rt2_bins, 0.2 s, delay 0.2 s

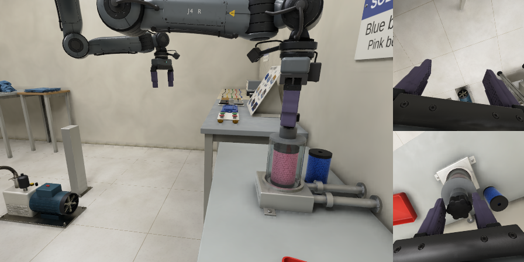R 452 -533 196, 0 0 -100, 76 65 0, 49. L 409 220 220, 2 -5 -100, -90 -43 1, 94. Base. Camera 67 -870 297, 42 87 -27, 90 -43 0

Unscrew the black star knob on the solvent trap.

0 128 128 128 127 128 46 122 128 128 128 128 128 128 0 128 128 128
